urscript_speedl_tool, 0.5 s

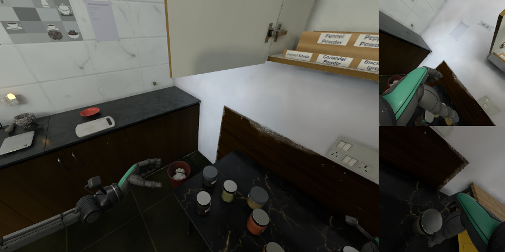R 665 718 163, 1 100 0, 94 -1 35, 96, tips 15 -10 124, 21 103 125, 4 103 126, -13 104 122, -28 101 104. L -116 453 338, 97 16 18, 18 0 -98, 90, tips 15 6 124, 21 -99 125, 4 -99 125, -13 -99 122, -27 -98 106. Base. Head 0 36. Camera 1530, 0 58 81, 100 0 0

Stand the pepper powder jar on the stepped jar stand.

speedl(in_tool([0.003, 0.002, 0.084, 0.00, 0.02, 0.00]), a=5) # right
rq_move(0) # right
set_thumb([0.000, 0.000, 0.000]) # right
set_index([0.001, 0.002, 0.000]) # right
set_middle([0.000, 0.000, 0.000]) # right
set_ring([0.000, 0.000, 0.000]) # right
set_little([0.000, 0.000, 0.000]) # right
speedl(in_tool([0.000, 0.000, 0.000, 0.00, 0.00, 0.00]), a=5) # left
rq_move(15) # left
set_thumb([0.000, 0.000, 0.000]) # left
set_index([0.000, 0.000, 0.000]) # left
set_middle([0.000, 0.000, 0.000]) # left
set_ring([0.000, 0.000, 0.000]) # left
set_little([0.000, 0.000, 0.000]) # left
set_base([0.000, 0.000, 0.000])
set_head([0.00, 0.00])
